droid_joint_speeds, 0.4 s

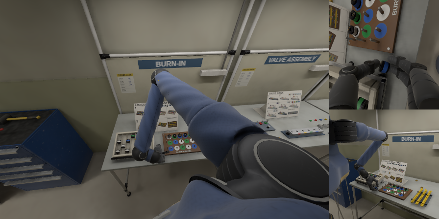R joints 88 18 -147 126 -78 -46 56, 517 -302 35, 35 -41 -84, -79 35 -50, 20, tips 0 -22 176, 15 17 176, -15 24 179. Torso joints 923. Base. Camera 126 -56 888, 62 -45 -64, -59 -81 0

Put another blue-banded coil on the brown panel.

[0.07, 0.10, 0.06, 0.06, 0.24, 0.10, -0.25, 0.79, 0.000, -0.011, 0.001, 0.000, 0.014, 0.003, 0.000, 0.007, -0.001, 0.001, 0.000, 0.000, -0.003]
